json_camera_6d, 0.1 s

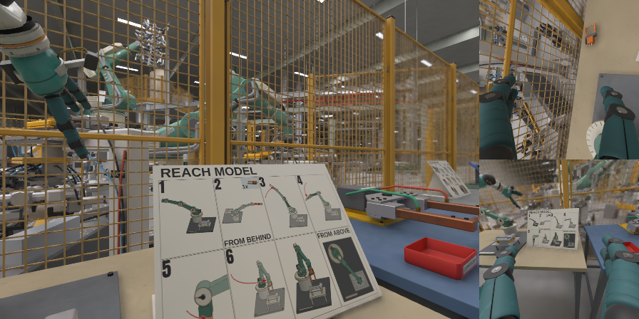R 433 -8 71, -63 11 77, 78 4 63, 126, tips 0 -75 146, 12 74 147, -12 74 147. L -320 -69 424, -5 65 76, 44 70 -56, 126, tips 0 75 145, 12 -74 147, -12 -74 147. Base. Head 20 0. Camera 277, 0 -100 0
{"right": {"position": [0.433, -0.008, 0.071], "rotation": [-0.039, -0.993, 0.111, 0.779, 0.040, 0.626], "gripper": 0.126, "thumb": [0.000, -0.075, 0.146], "index": [0.012, 0.074, 0.147], "middle": [-0.012, 0.074, 0.147]}, "left": {"position": [-0.320, -0.069, 0.424], "rotation": [0.897, -0.306, 0.319, 0.439, 0.700, -0.564], "gripper": 0.126, "thumb": [0.000, 0.075, 0.145], "index": [0.012, -0.074, 0.147], "middle": [-0.012, -0.074, 0.147]}, "base": [0.000, 0.000, 0.000], "head": [0.349, 0.000]}

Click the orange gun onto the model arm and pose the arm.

{"right": {"position": [0.433, -0.008, 0.070], "rotation": [-0.038, -0.993, 0.110, 0.778, 0.039, 0.627], "gripper": 0.126, "thumb": [0.000, -0.075, 0.146], "index": [0.012, 0.074, 0.147], "middle": [-0.012, 0.074, 0.147]}, "left": {"position": [-0.320, -0.069, 0.423], "rotation": [0.897, -0.307, 0.317, 0.439, 0.701, -0.563], "gripper": 0.126, "thumb": [0.000, 0.075, 0.145], "index": [0.012, -0.074, 0.147], "middle": [-0.012, -0.074, 0.147]}, "base": [0.019, -0.002, -0.099], "head": [0.348, 0.000]}
